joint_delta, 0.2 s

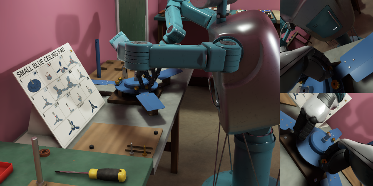R joints 134 30 -111 139 59 -73 103, 464 -65 78, -1 1 -100, 97 24 0, 10, tips 14 34 124, 24 59 125, 6 60 124. L joints 115 25 -96 93 131 -81 -86, 468 55 78, 0 -1 -100, 85 52 0, 11, tips 15 -33 124, 24 -59 125, 6 -59 125. Torso joints 95. Base. Camera 146 1512 616, 22 -91 -36, -97 -23 -2

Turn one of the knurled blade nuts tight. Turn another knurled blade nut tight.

R494388530448606328762490t504516494i498493497m500493497 L505404496418493342291489t501484495i498506498m500507497 B500500500
